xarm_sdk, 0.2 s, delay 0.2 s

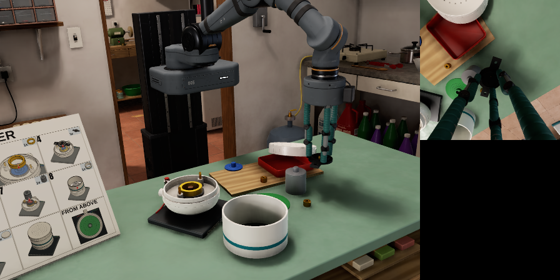R 660 101 107, -1 -1 -100, -3 100 -1, 45. Camera 1381 -588 499, -84 43 -33, 47 88 -6
arm.set_servo_cartesian([659.8, 101.5, 107.5, -179.6, -0.7, -178.5])
arm.set_gripper_position(297)

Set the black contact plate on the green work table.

arm.set_servo_cartesian([669.0, 144.6, 31.5, -180.0, -0.1, -178.4])
arm.set_gripper_position(233)
